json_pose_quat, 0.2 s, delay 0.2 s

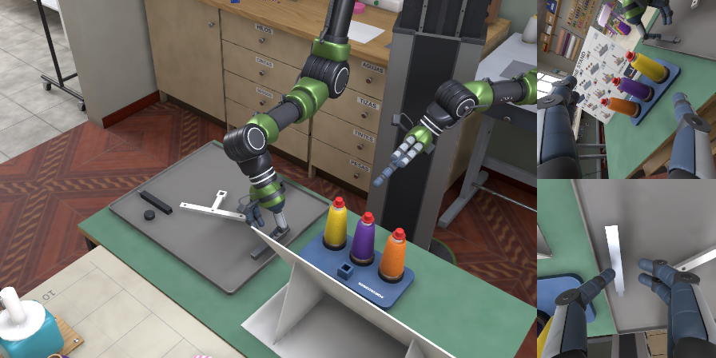R 539 -282 873, -2 -5 -100, -36 -93 5, 31, tips 0 -24 145, 12 24 147, -12 23 146. L 376 -33 999, 87 -41 -28, -42 -30 -86, 126, tips 0 75 145, 12 -74 147, -12 -74 147. Base. Camera 1405 46 1787, -73 -27 -63, -35 94 0
{"right": {"position": [0.539, -0.282, 0.873], "rotation": [0.026, 0.983, -0.184, -0.006], "gripper": 0.031, "thumb": [0.000, -0.024, 0.145], "index": [0.012, 0.024, 0.147], "middle": [-0.012, 0.023, 0.146]}, "left": {"position": [0.376, -0.033, 0.999], "rotation": [0.197, -0.574, 0.559, -0.565], "gripper": 0.126, "thumb": [0.000, 0.075, 0.145], "index": [0.012, -0.074, 0.147], "middle": [-0.012, -0.074, 0.147]}, "base": [0.000, 0.000, 0.000]}

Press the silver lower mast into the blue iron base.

{"right": {"position": [0.538, -0.281, 0.879], "gripper": 0.027, "thumb": [0.000, -0.021, 0.145], "index": [0.012, 0.020, 0.147], "middle": [-0.012, 0.020, 0.146]}, "left": {"position": [0.377, -0.033, 1.006], "rotation": [0.194, -0.577, 0.559, -0.563]}}
